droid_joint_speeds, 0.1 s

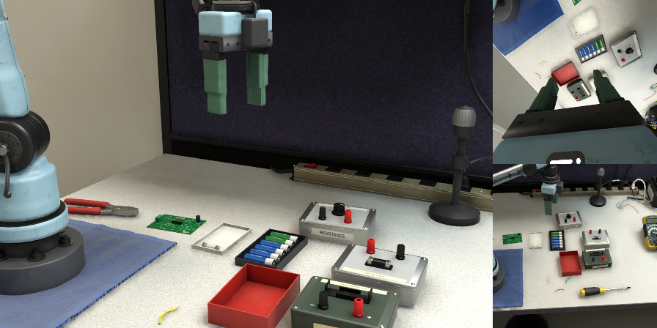R joints -29 -6 85 0 90 45, 281 155 264, 0 0 -100, 28 96 0, 68. Camera 672 -539 421, -46 84 -30, 88 47 -1

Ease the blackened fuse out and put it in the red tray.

[0.11, 0.59, 0.39, 0.00, 0.01, 0.62, 0.34]
